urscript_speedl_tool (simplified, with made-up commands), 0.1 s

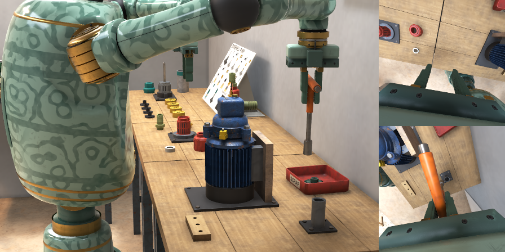R 272 277 1405, -1 100 0, 100 1 -4, 16. L -7 303 1905, 0 100 -1, 15 -1 -99, 49. Base. Camera 582, 0 23 97, 100 1 0

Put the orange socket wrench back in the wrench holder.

right: speedl(in_tool([-0.056, 0.044, 0.206, 0.08, 0.00, -0.29]), a=5)
right: rq_move(255)
left: speedl(in_tool([0.000, 0.000, 0.000, 0.00, 0.00, 0.00]), a=5)
left: rq_move(140)
set_base([0.000, 0.000, 0.00])
